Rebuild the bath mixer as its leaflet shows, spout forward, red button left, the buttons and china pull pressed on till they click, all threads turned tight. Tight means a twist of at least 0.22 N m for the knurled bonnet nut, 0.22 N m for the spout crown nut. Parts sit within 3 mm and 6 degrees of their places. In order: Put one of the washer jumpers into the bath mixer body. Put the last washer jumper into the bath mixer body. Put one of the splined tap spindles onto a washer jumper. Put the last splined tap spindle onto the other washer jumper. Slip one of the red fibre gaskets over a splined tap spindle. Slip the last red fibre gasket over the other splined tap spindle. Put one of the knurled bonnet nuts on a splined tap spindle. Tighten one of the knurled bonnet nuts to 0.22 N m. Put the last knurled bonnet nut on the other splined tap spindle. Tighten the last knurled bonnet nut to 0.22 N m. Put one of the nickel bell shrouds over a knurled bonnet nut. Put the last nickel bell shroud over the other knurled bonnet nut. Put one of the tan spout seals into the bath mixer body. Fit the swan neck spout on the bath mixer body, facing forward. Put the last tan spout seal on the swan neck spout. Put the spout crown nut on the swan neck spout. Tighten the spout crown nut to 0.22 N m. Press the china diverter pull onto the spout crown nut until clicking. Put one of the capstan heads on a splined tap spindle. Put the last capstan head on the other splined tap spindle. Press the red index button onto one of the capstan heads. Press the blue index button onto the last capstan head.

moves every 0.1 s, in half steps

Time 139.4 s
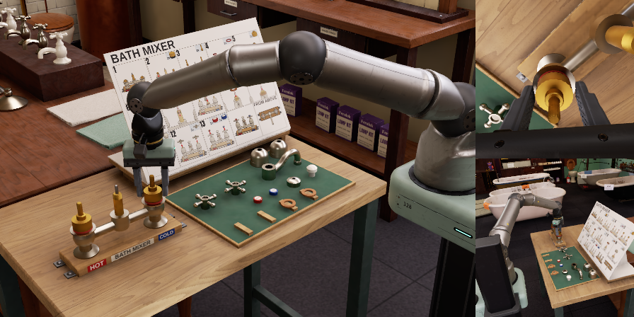C528 R446695566500600500401500487047e525603537

R500500500500390500500
R500500500500390500500
R500498500502390499500
R501500502502390499500e501490519
R500500500499390498500
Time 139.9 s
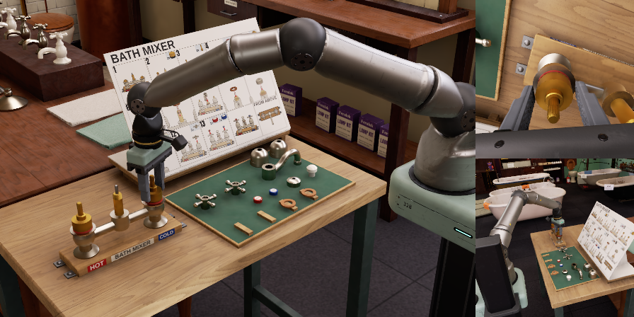C528 R446695566500600500464500407047e526599544

R500500500499388498500
R501500502500388500500
R500500500500390500500
R500500500500390500500
R500500500500390500500
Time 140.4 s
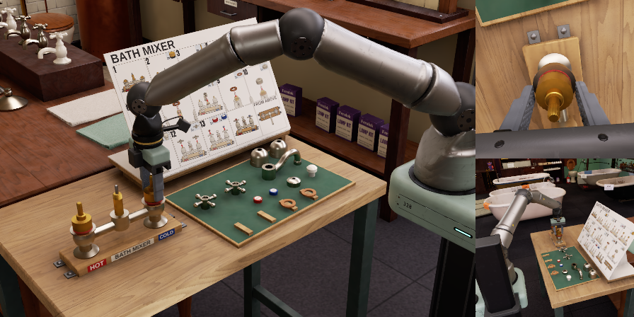C528 R446694566500600500565500424047e526597552

R500500500500390500500e500496523
R500500500500390500500
R500500500500390500500
R499500503500388500500
R498500501500388500500
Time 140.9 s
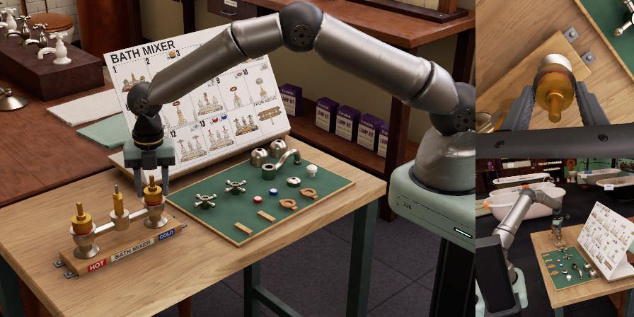C528 R446695566500600500598500521047e527596560

R500500500500390500500
R500500500500394500500
R500500500500414500500
R500500500500442500460
R500500500500490500460
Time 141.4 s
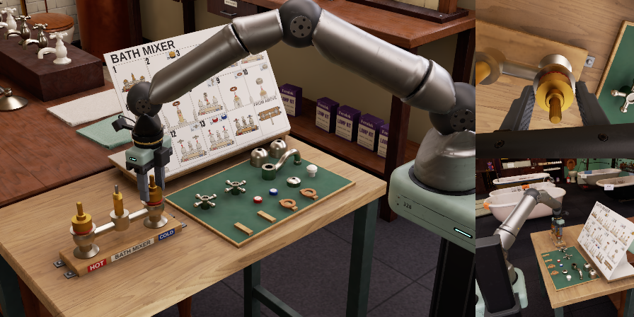C528 R446694566500600500547500588040e527596567

R500500500500540500460
R502500499500578500500e498498473
R502500499500600500500
R502500499500610500500
R502500499500612500500
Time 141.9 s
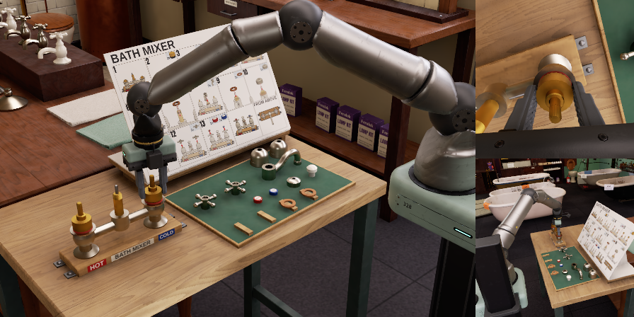C528 R446695566500600500594500533040e527595561

R502500499500610500500
R502500499500610500500
R501500497500612500500
R499500498500612500500
R499500498500610500500e499508464
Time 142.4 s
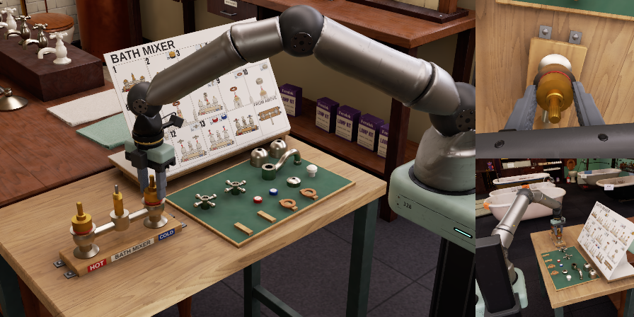C528 R446695566500600500574500433040e526596553

R499500498500610500500
R499500498500610500500
R499500498500610500500
R499500498500610500500
R499500498500612500500
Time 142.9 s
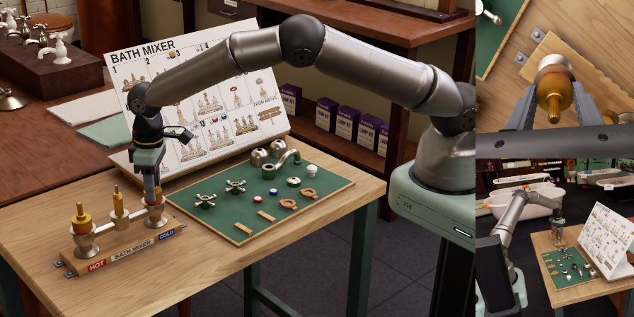C528 R446695566500600499477500403040e526599545

R499500498500612500500
R499500498502610499500
R497500499502610499500
R497500499500610500500e498520473
R498500501500610500500
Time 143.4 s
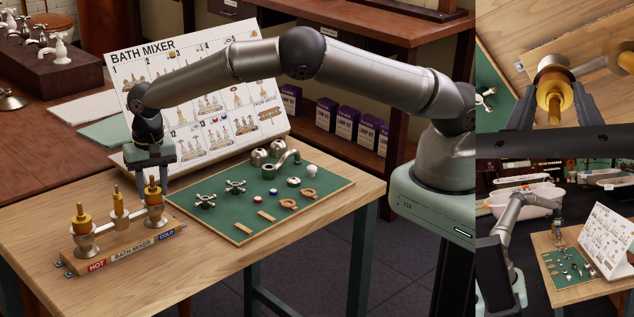C528 R446695566500600499403500474040e525603538

R498500501502612499500
R498500501500612500500
R498500501500612500500
R501500502502612499500
R501500502500610500500e498522477
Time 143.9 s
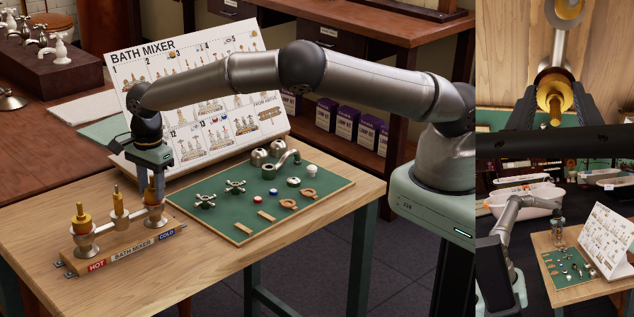C528 R446695565500600500430500571040e525608532

R501502502500592500500
R500502500500564500500
R502502499499536498500
hold
hold
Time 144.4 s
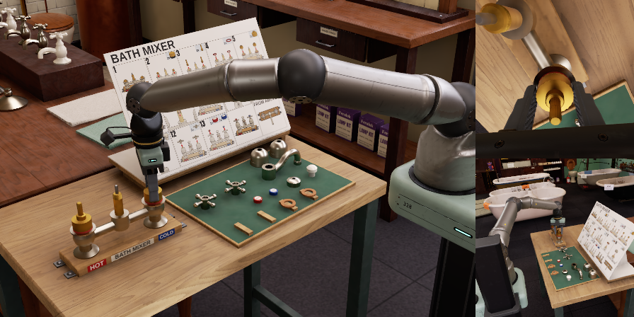C528 R446695566500600500473500596040e525611530

R500502500500478500510
R500502500500452500507
R500500500500424500500
R502500499500402500500
R502500499500392500500
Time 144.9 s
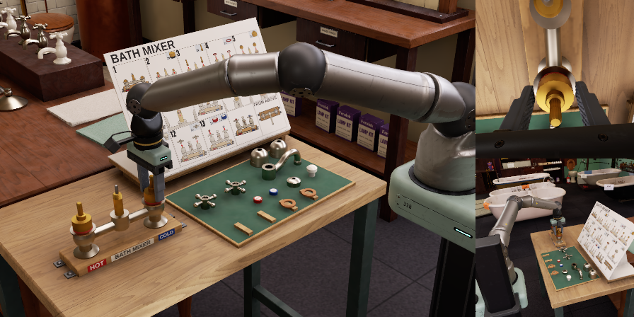C528 R446695565500600500426500568047e525608533

R500500500500390500500e501486514
R500498500500392500500
R500500500500396500500
R501500502500414500500
R500500500499442498460
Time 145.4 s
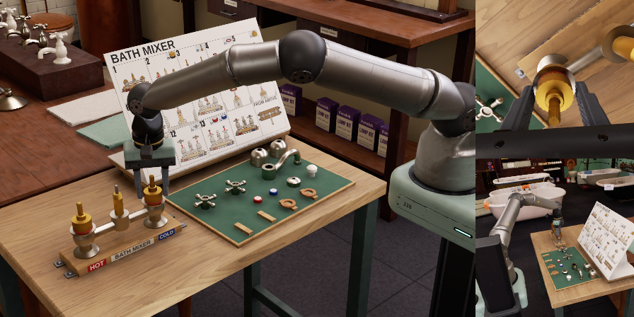C528 R446695566500600500403500477047e525603537

R500500500500492500460
R499500498500538500490
R499500498500576500490
R498500501500600500490
R498500501500608500500e497524475
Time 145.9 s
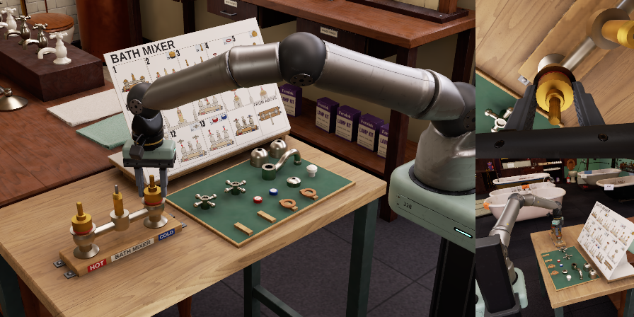C528 R446695566500600500401500517041e525605536

R499500498500612500490
R497500499501612502490
R501500502500608500460
R501500502500588500500
R500500500500564500500
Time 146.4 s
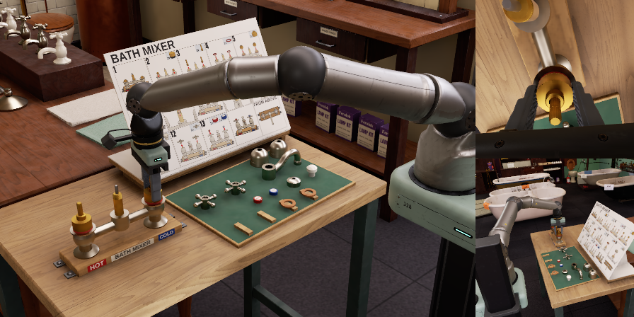C528 R446695566500600500459500591040e525610531

R500500500500536500500
hold
R502502499500504500500
hold
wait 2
R500502500500502500511
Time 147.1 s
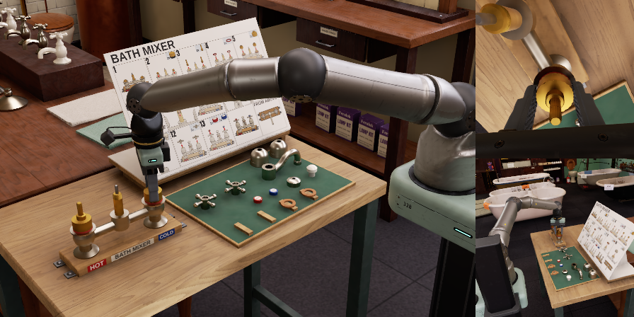C528 R446695566500600500474500596040e525610530

hold
hold
hold
R500488500
R500470500
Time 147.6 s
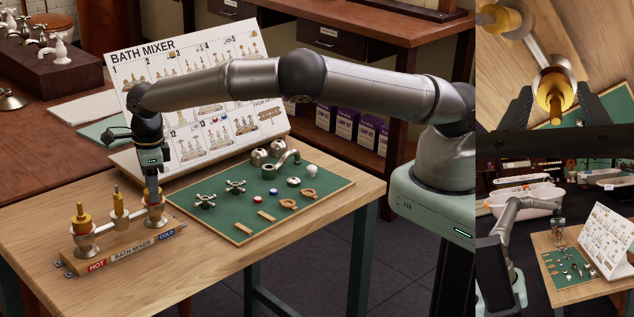C528 R446694566500600500474500597051e525610530

R503444503500498500500
R507420506500494500500
R519428521501480497517
R537466546502456495500e512468508
R550498562503440492500
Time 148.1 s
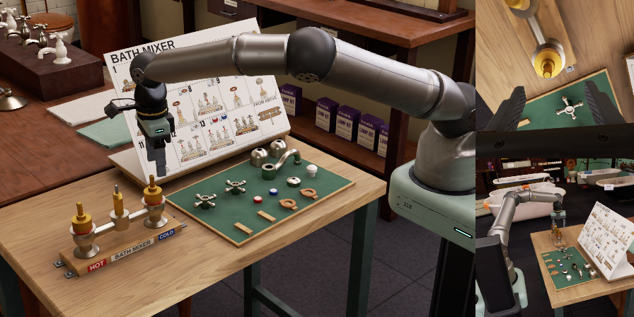C528 R450679571501600501457500590068e529600531

R555510564505436492500
R554514567506436493500
R554516567506436493500
R554516567507436495500
R554516567507434495500
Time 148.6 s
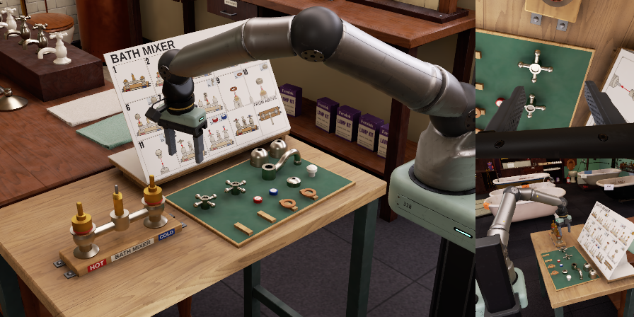C528 R466683589504600508413500549068e532591536

R552516568507436497500
R551516566507436497500
R553514565508436499500
R551514566508436499500
R551516566506436500500
